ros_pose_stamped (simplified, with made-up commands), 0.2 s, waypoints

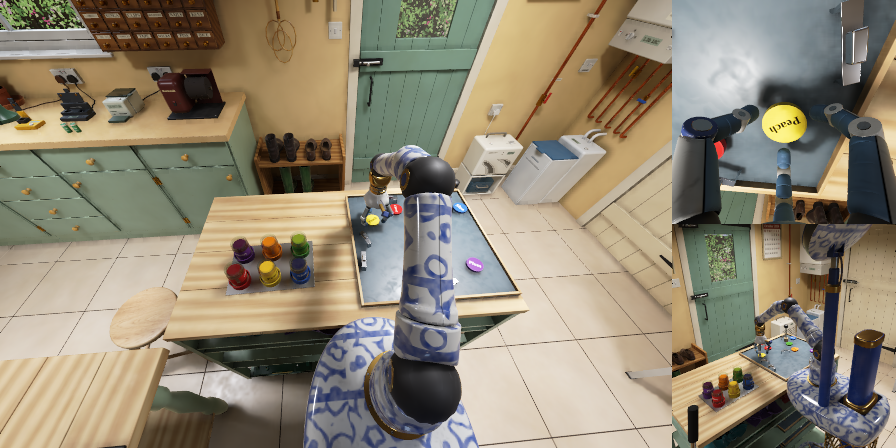R 629 -51 38, 0 -1 -100, 38 93 -1, 66, tips 0 -40 146, 36 21 146, -36 21 147. Base. Head -4 50. Camera 17 145 742, 64 -5 -77, -8 -100 0
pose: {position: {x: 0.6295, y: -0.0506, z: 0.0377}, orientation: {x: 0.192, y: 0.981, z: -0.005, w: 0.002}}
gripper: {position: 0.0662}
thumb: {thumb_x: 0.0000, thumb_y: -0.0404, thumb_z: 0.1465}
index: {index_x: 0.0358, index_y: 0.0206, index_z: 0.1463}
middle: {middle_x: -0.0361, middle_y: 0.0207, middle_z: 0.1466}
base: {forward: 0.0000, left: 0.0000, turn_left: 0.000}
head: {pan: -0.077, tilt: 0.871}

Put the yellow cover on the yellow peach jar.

pose: {position: {x: 0.6298, y: -0.0507, z: 0.0273}, orientation: {x: 0.192, y: 0.981, z: -0.005, w: 0.002}}
gripper: {position: 0.0441}
thumb: {thumb_x: 0.0000, thumb_y: -0.0287, thumb_z: 0.1465}
index: {index_x: 0.0255, index_y: 0.0145, index_z: 0.1463}
middle: {middle_x: -0.0253, middle_y: 0.0146, middle_z: 0.1467}
